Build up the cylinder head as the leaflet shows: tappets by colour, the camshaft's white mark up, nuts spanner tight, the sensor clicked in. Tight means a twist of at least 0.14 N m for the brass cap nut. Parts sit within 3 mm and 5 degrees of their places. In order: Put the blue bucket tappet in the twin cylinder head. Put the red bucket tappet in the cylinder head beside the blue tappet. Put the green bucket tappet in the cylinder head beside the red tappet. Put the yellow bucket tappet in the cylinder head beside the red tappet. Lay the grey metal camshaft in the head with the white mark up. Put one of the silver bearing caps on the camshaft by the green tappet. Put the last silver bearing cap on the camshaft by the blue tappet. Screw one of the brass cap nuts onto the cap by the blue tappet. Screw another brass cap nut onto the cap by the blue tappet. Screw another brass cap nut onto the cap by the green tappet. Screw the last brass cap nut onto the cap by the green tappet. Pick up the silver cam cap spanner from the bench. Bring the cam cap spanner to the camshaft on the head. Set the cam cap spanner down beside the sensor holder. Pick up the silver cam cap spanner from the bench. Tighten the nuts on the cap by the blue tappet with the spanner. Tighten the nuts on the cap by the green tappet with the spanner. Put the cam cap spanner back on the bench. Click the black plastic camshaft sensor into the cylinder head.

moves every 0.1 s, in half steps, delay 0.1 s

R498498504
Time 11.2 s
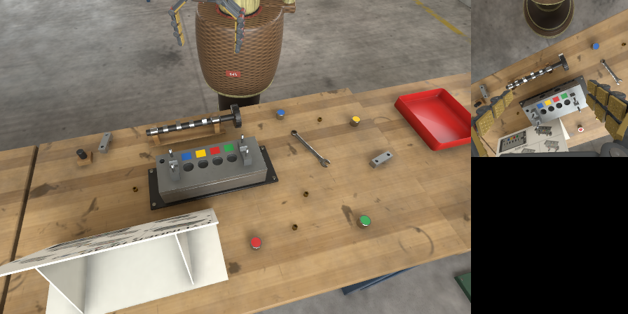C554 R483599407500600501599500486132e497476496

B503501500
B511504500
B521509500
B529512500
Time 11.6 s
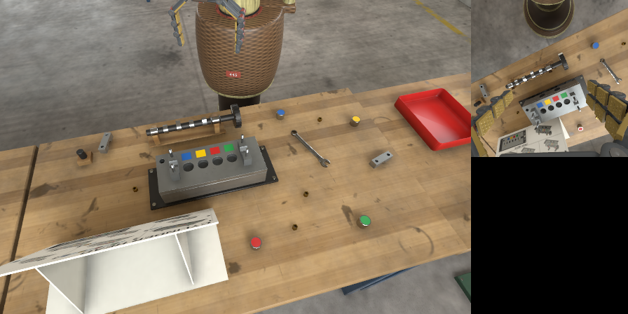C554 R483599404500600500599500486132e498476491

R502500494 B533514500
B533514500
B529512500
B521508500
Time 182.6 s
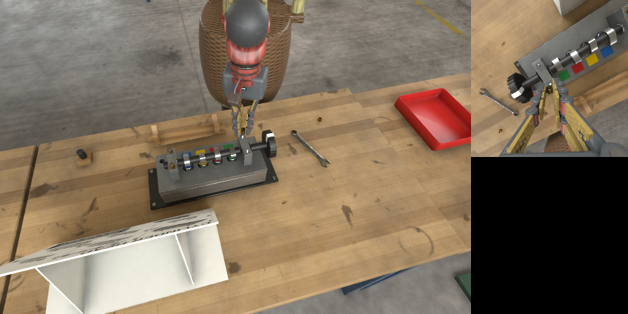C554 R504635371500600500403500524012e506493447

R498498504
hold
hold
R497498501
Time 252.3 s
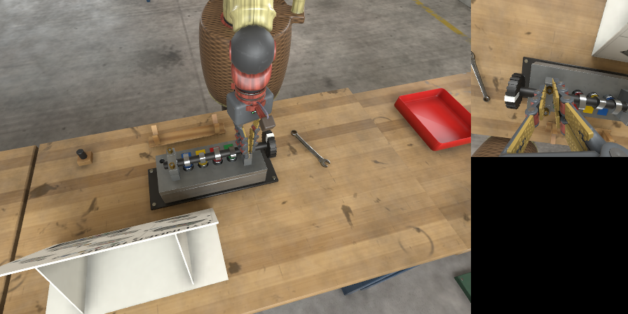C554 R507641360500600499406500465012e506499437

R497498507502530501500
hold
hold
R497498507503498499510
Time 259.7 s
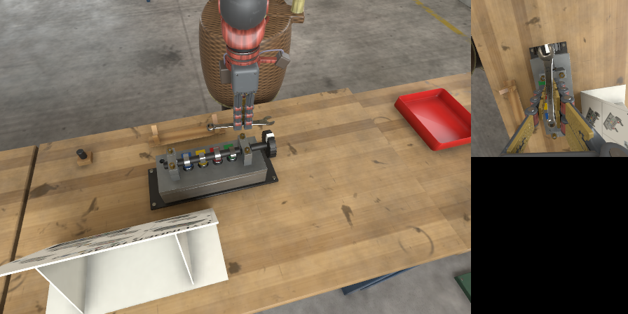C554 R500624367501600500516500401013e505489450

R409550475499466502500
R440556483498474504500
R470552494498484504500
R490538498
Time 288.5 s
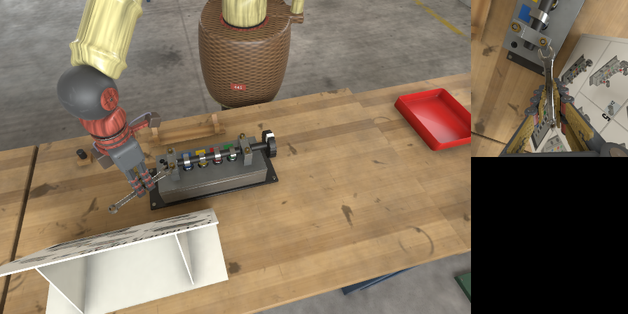C554 R444640331501600500569500427013e476520418

hold
R505500504
R508502508
R510500513
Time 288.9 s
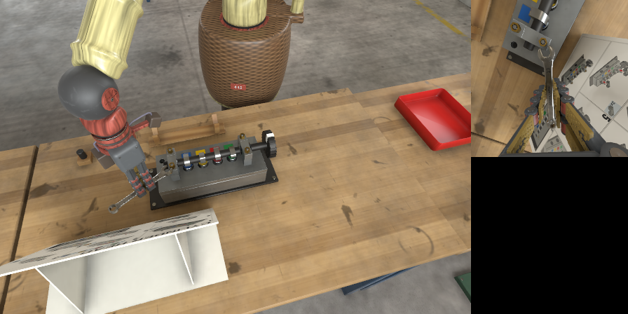C554 R444640331501600500569500427013e476520418

R509496515
R510496517500500500500
R512498518
R514500519
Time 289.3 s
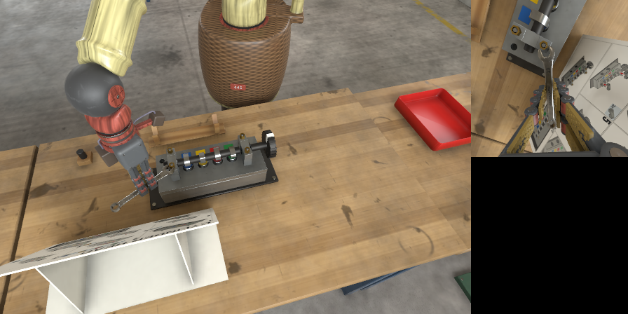C554 R445641332499600498569499427013e477518420

R513500521
hold
hold
R510502513
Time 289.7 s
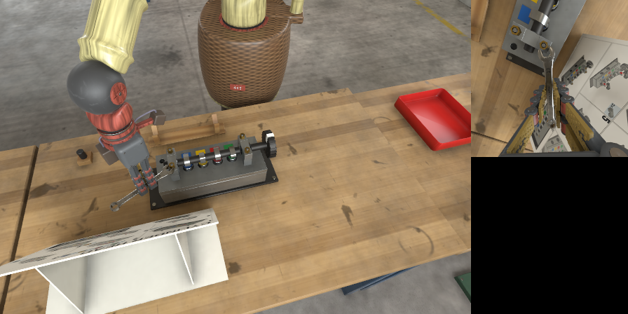C554 R445640332499600497568499427013e477516421

R507502509
R505502504
R503500499
R500498496
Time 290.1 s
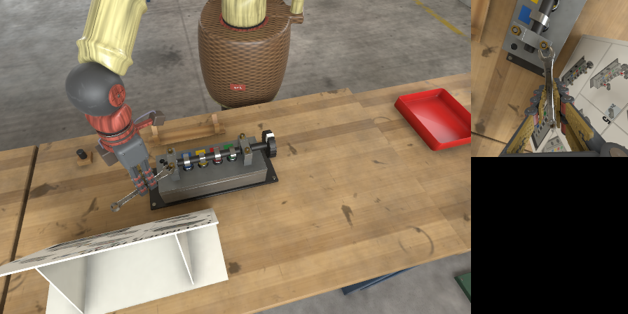C554 R445641332499600498569499427013e477518420

R496498494503502499500
R487498499500514500500
R482498508500526500500
R479496519498536499500
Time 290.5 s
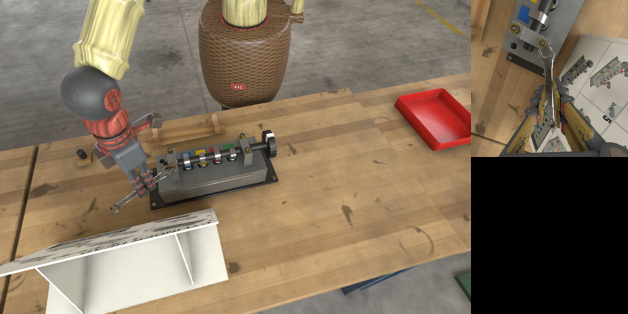C554 R443641332500600500564500423013e475520418

R481494525500538500500
R491496522500524500500
R502496512
R507496505
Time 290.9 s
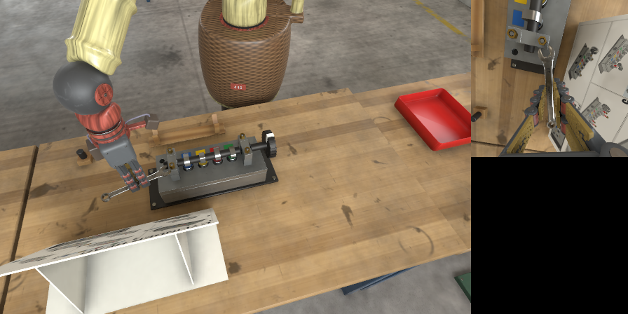C554 R440641335500600500548500412013e474519420

hold
R503496503
R502496505500502500500
hold
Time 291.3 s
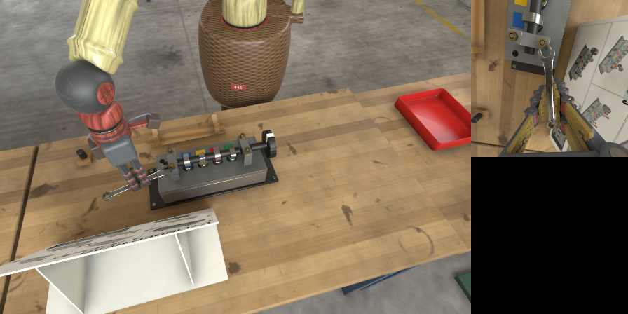C554 R441641335500600500548500412013e474518420

R501496503
hold
hold
R503496503
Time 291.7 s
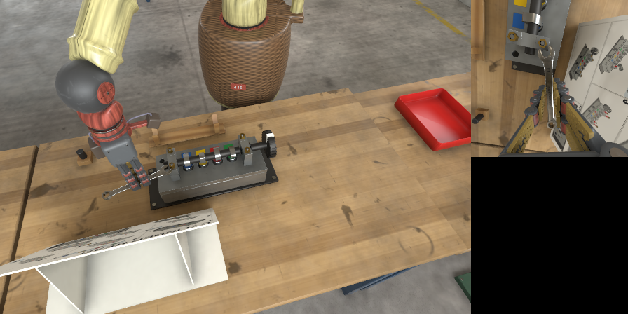C554 R441641335500600500547500412013e474518420

R504496506
hold
R502496505
hold
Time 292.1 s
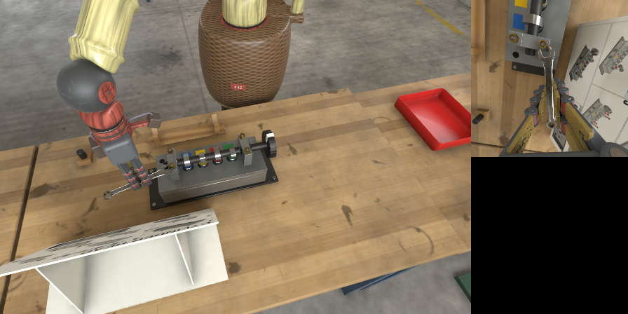C554 R441641336500600500547500412013e474518421

R503496503
hold
R505496504
R505496504
R504496506
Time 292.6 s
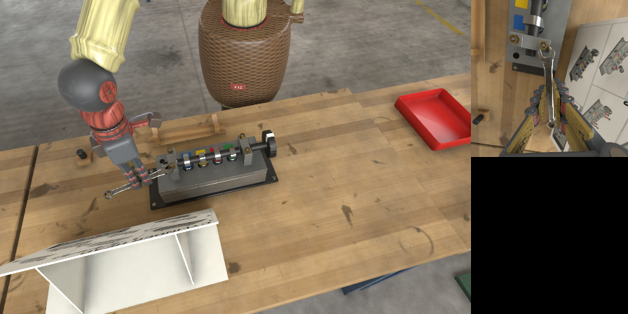C554 R441641336500600500547500412013e475517421

hold
hold
hold
R503496503
R508496508
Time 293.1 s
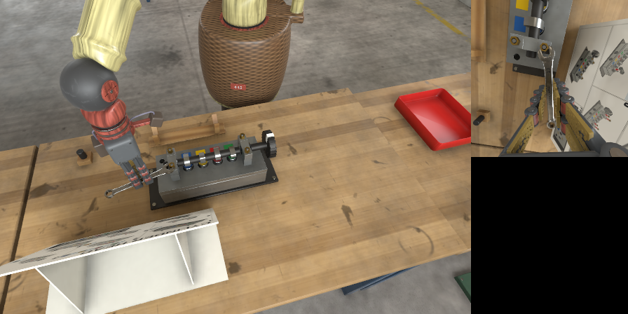C554 R442641337500600500547500412013e475517421

R510496508
R508494508
R506494507
R504496506
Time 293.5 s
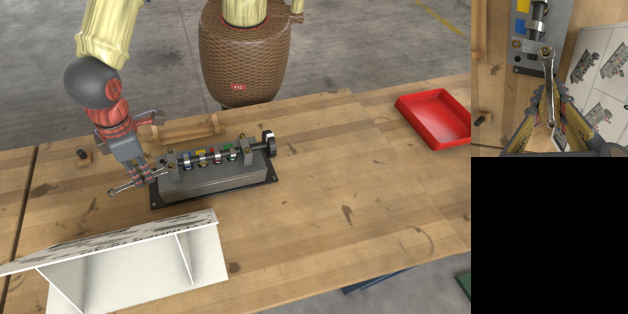C554 R443641338500600500547500412013e475516422

R501498507500506500500
R498498510500514500500
R494496515500524500500
R492494518500530500500
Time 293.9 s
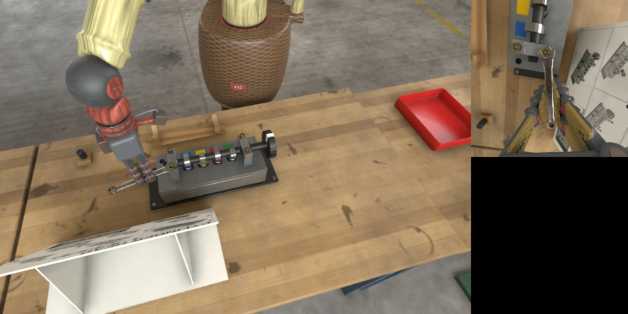C554 R443641339500600500543500410013e475516423

R494494519500528500500
R496494514502520501500
R499494508502512501500
hold
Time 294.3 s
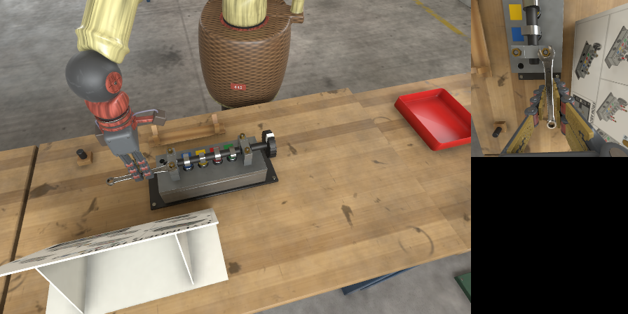C554 R442641342500600499527499404013e475514424

hold
hold
R500494506500506500500
R498494510500512500500
R496496514500520500500
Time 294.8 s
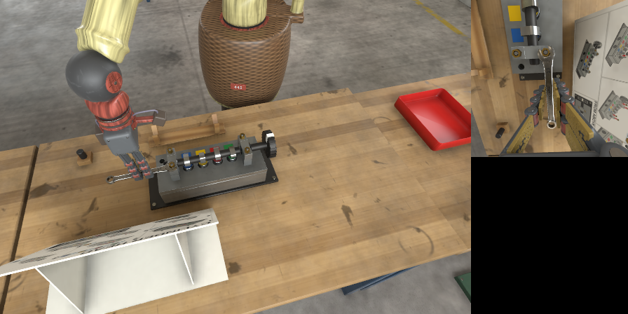C554 R441641342500600500524500403013e475514425

R497496518500524500500
R498496521500528500500
R498496521500528500500
R499496517503522499500
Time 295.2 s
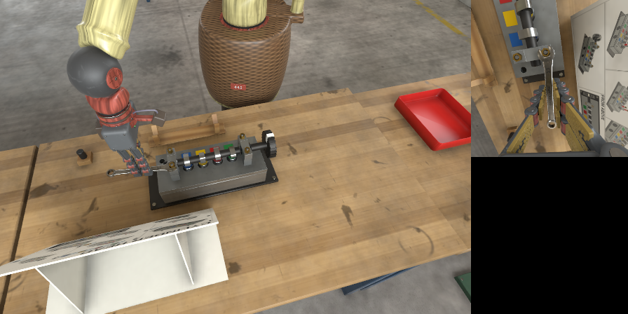C554 R441641345500600499509499400013e475512426

R499496513503516499500
R500496511503510499500
hold
hold
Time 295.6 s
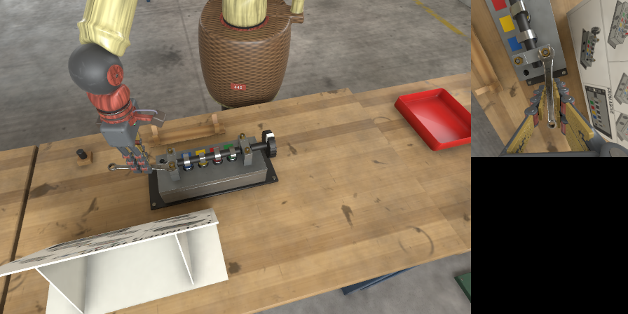C554 R441641347500600500499500400013e475512427

hold
R499496502500498500500
R498494499500494500500
R493494495500492500500
R489496495
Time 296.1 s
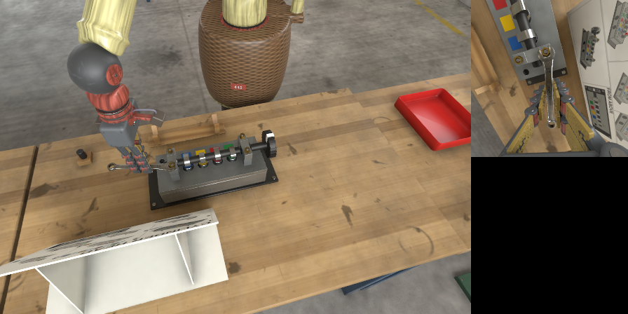C554 R440641346500600500501500400013e475512427

R484498496
R484496496500498500500
R490484498
R497472501500496500500
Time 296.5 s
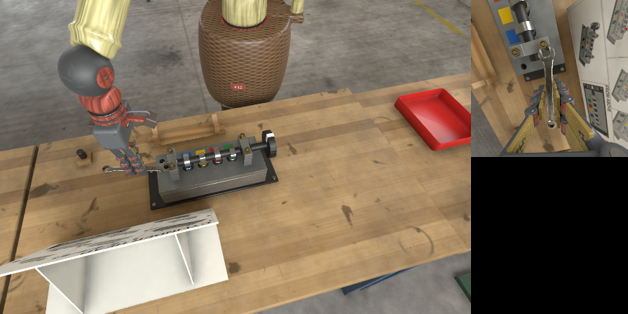C554 R437641345500600500503500400013e473513426

R504464500499472502500
R510466498500444500500
R516482494502422501500
R516498492502416501500
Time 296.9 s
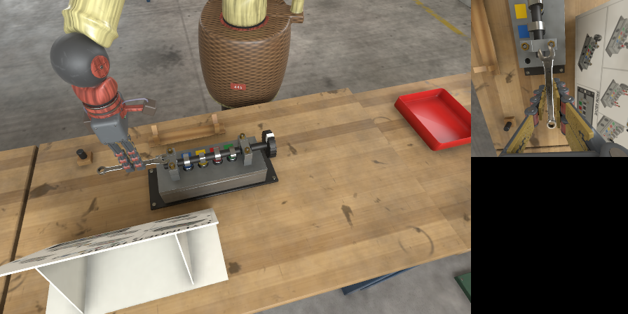C554 R438635344500600500528500404013e474511427

R511516494500432500500
R505524498500458500500
R501522503500482500500
R501512503
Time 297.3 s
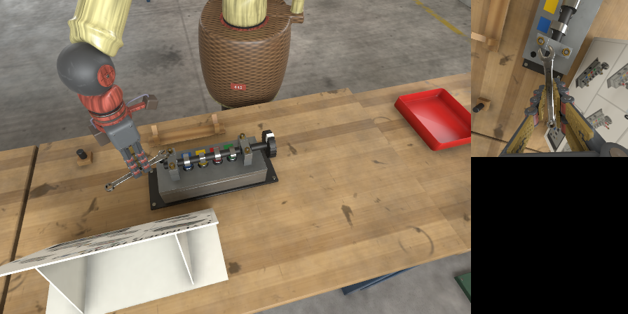C554 R440639343500600501564500423013e474513426

R502504505
R506502507
R506500507
R504496506
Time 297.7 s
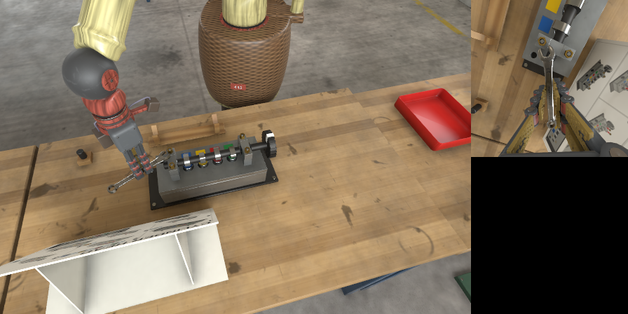C554 R440641344500600500565500424013e474514425

hold
hold
R501496503500498500500
hold
hold
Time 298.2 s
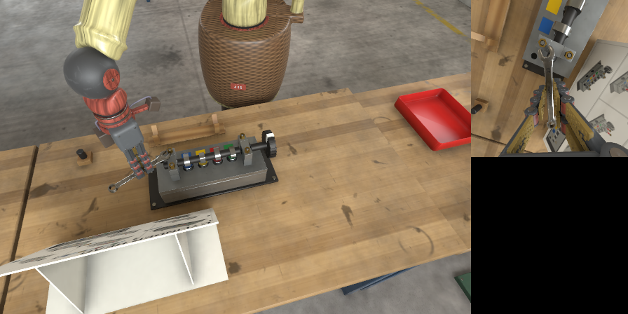C554 R440641344500600500565500424013e474513425

hold
R501496503500502500500
hold
R503496503498502499500
R502496505
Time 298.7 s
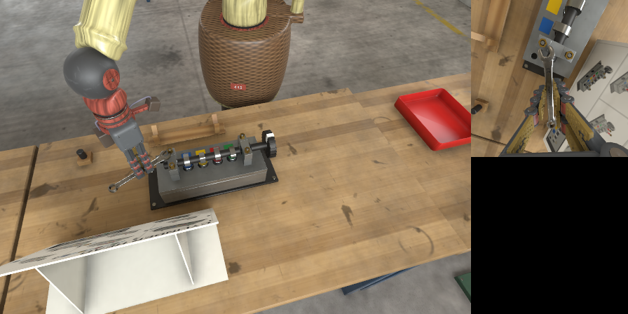C554 R440641344500600500565500424013e474513425

R504496506
R504496506
R502496505
R502496505
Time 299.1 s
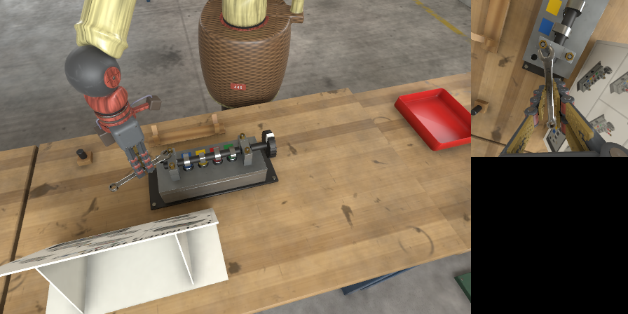C554 R441641345500600500565499424013e475513426

hold
R503496503
R505496504
R504496506
hold
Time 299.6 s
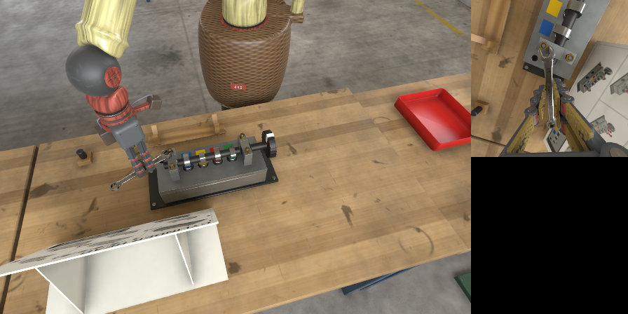C554 R441641345500600500564499424013e475512426

hold
hold
R504496506
R507496509
R508496512
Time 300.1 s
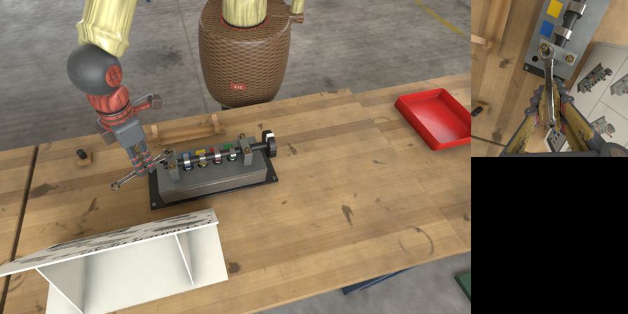C554 R441641346500600500564499423013e475512427

R506496511500502500500
R502496510502506501500
R496496509502514501500
R492496514500524500500
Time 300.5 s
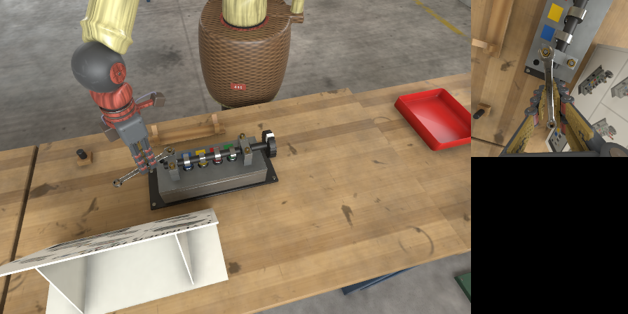C554 R442641348500600500563500422013e475511428

R488496519498532499500
R489496521500536500500
R491496522502538501500
R493496523502536501500
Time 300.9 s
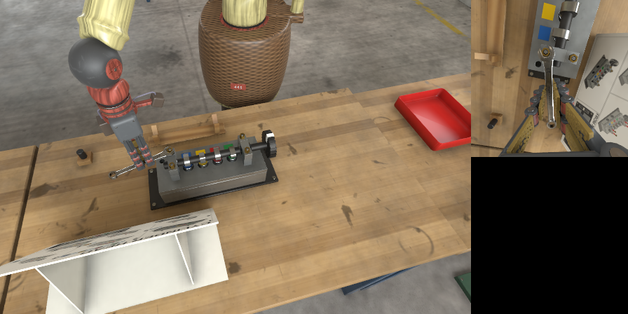C554 R440641351501600499546499411013e474510429

R493496523502536501500
R494496524502536501500
R496496524502538501500
R498496525502538501500
